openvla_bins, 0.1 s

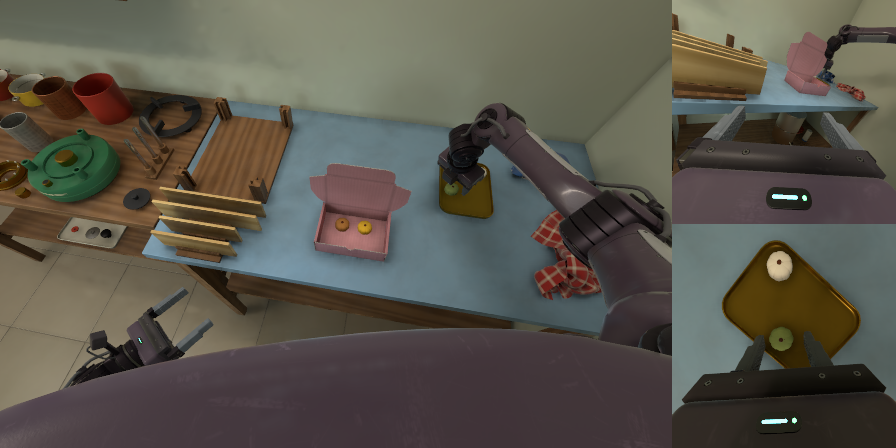R 341 -115 843, 28 29 92, 59 70 -40, 56. L -316 187 661, 68 -59 42, 71 43 -55, 110. Base. Camera 718, 0 -50 -87

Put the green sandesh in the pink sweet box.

129 130 132 129 128 128 129 128 128 128 128 128 128 255 128 128 128
